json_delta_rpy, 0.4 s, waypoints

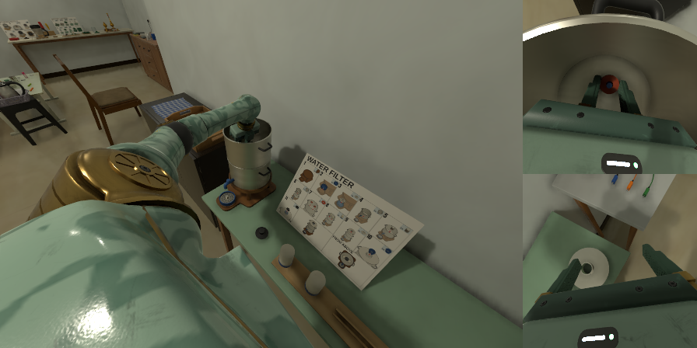R 336 -511 248, 42 -43 -80, -71 -70 1, 110. L 449 650 242, 2 31 -95, 100 -3 2, 33. Base. Head 52 44. Camera 93 65 731, 44 56 -70, 79 -62 0

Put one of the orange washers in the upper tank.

{"right": {"position": {"x": -0.4, "y": 0.0, "z": 0.4}}, "left": {"position": {"x": 0.2, "y": -0.1, "z": -8.0}, "rotation": {"roll": 0.2, "pitch": 0.0, "yaw": -0.1}, "grip": 0.21}, "base": {"forward": 0.0, "left": 0.4, "turn_left": 0.0}}
